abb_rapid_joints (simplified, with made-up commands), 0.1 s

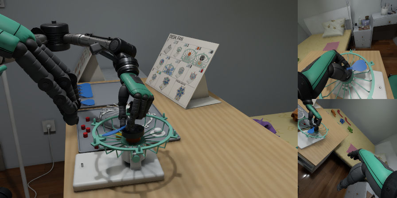R joints 105 79 -50 126 -80 90 -154, 420 -239 322, 0 0 -100, 91 42 0, 96, tips 15 -12 123, 21 106 124, 4 106 125, -13 107 122, -28 104 102. L joints 108 65 -96 108 118 -49 -5, 504 125 140, -24 -32 -92, -71 71 -6, 0, tips 16 -37 124, 16 -57 126, 7 -45 65, -10 -42 58, -22 -41 53. Torso joints 160. Base. Camera 574 -510 442, -2 94 -34, 100 2 -1
T_ROB_R: MoveAbsJ [105.3,78.6,-49.9,125.7,-80.3,89.7,-154.4], v10, fine, tool0;
T_ROB_R: g_MoveTo 96.0;
T_ROB_R: Set_thumb [15.0,-12.1,123.1];
T_ROB_R: Set_index [21.1,105.7,124.2];
T_ROB_R: Set_middle [4.0,106.3,125.3];
T_ROB_R: Set_ring [-12.5,106.7,121.6];
T_ROB_R: Set_little [-28.1,104.4,102.2];
T_ROB_L: MoveAbsJ [108.2,65.0,-95.5,108.3,117.9,-48.6,-5.2], v10, fine, tool0;
T_ROB_L: g_MoveTo 0.0;
T_ROB_L: Set_thumb [15.6,-36.8,124.2];
T_ROB_L: Set_index [16.1,-57.4,125.9];
T_ROB_L: Set_middle [6.7,-45.0,64.7];
T_ROB_L: Set_ring [-10.0,-42.0,58.0];
T_ROB_L: Set_little [-21.8,-41.0,52.6];
Set_torso [159.6];
Set_base [0.0,0.0,0.0];

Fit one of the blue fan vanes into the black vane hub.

T_ROB_R: Set_thumb [14.9,-12.0,123.1];
T_ROB_R: Set_index [21.1,105.6,124.3];
T_ROB_R: Set_ring [-12.6,106.7,121.6];
T_ROB_L: MoveAbsJ [108.3,65.0,-95.4,108.3,118.0,-48.8,-5.0], v30, fine, tool0;
T_ROB_L: g_MoveTo 0.4;
T_ROB_L: Set_thumb [15.8,-43.7,122.1];
T_ROB_L: Set_index [17.2,-50.0,123.7];
T_ROB_L: Set_middle [6.7,-44.4,65.1];
T_ROB_L: Set_ring [-10.1,-42.1,57.9];
T_ROB_L: Set_little [-20.8,-41.2,53.2];
Set_base [-0.1,-0.1,0.0];
